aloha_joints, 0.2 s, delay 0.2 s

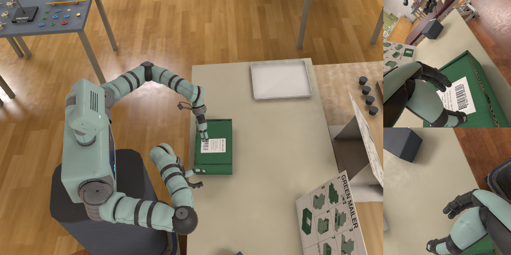R joints 91 49 -78 136 109 -132 -40, 432 -127 225, 93 -2 -37, -35 -34 -87, 50, tips 13 8 104, 18 70 106, 4 71 105. L joints 58 59 -49 104 116 -74 -14, 473 141 135, 0 0 -100, -13 99 0, 47, tips 13 -9 104, 18 -68 105, 3 -70 105. Torso joints 239. Base. Camera 425 -830 1519, 0 59 -80, 98 -15 -11
[1.004, 1.023, -0.848, 1.810, 2.019, -1.290, -0.245, 0.59, 0.013, -0.009, 0.104, 0.018, -0.068, 0.105, 0.003, -0.070, 0.105, 1.594, 0.862, -1.362, 2.368, 1.897, -2.303, -0.700, 0.62, 0.013, 0.008, 0.104, 0.018, 0.070, 0.106, 0.004, 0.071, 0.105, 0.239, 0.000, 0.000, 0.000]

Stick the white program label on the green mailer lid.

[0.966, 1.193, -0.755, 1.748, 2.252, -1.398, -0.415, 0.63, 0.013, -0.008, 0.104, 0.018, -0.071, 0.105, 0.003, -0.071, 0.105, 1.592, 0.862, -1.362, 2.367, 1.895, -2.302, -0.701, 0.62, 0.013, 0.007, 0.104, 0.018, 0.070, 0.106, 0.004, 0.071, 0.105, 0.240, 0.000, 0.000, 0.000]
